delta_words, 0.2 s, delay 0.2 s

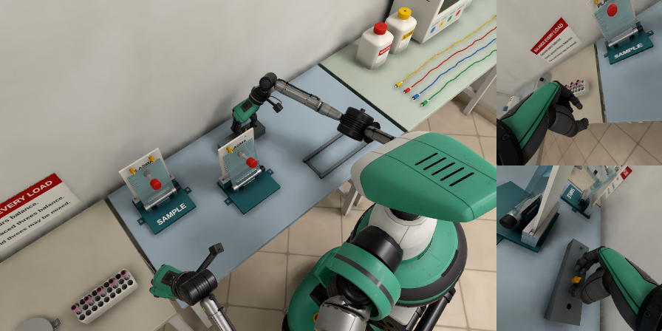R -43 1148 873, 0 100 1, -88 0 -47, 28, tips 15 26 125, 24 69 125, 6 68 125, -10 40 66, -22 39 60. L -222 1004 251, -4 100 -7, 88 0 -48, 10, tips 15 -29 125, 15 -65 125, 7 -43 74, -10 -41 66, -22 -39 60. Base. Camera 1201, -2 85 53, 100 3 0

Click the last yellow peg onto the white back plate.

R right 0 close 14t500506500i500494500m500492500r500500500l500500500 L right 0 close 1t500500499i500500500m500500500r500500500l500500500 B500500500
